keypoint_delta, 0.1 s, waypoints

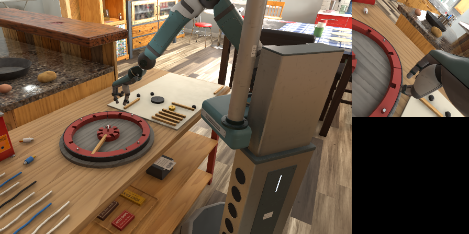R -226 523 1049, -5 100 -6, -93 -3 36, 11, tips 15 28 124, 15 65 126, 6 44 74. Base. Camera 617, 2 49 87, 100 -5 0

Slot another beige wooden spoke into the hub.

R511502587509500503501500508t500499500i501500500m500500500 B500500500
